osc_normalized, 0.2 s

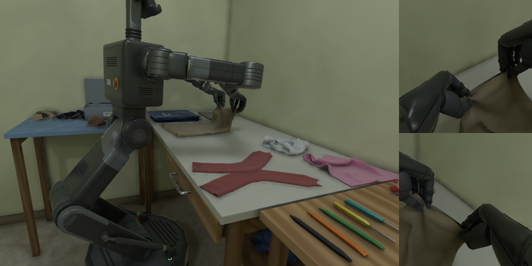R 587 -61 930, 19 25 -95, 98 4 21, 0, tips 17 39 123, 22 50 126, 2 47 126, -12 45 121, -28 49 109. L 601 67 929, 14 -29 -95, -95 23 -21, 0, tips 17 -35 123, 22 -51 126, 2 -46 125, -13 -48 121, -28 -49 109. Base. Camera -373 -980 1139, 59 77 -26, 80 -60 4

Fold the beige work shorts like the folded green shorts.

[-0.046, 0.014, 0.060, -0.018, -0.147, -0.001, 1.00, 0.000, 0.000, 0.000, 0.000, 0.000, 0.000, 0.000, 0.000, 0.000, 0.000, 0.000, 0.000, 0.000, 0.000, 0.000, -0.041, -0.001, 0.062, -0.031, -0.139, -0.013, 1.00, 0.000, 0.000, 0.000, 0.000, 0.000, 0.000, 0.000, 0.000, 0.000, 0.000, 0.000, 0.000, 0.000, 0.000, 0.000, 0.000, 0.000, 0.000]
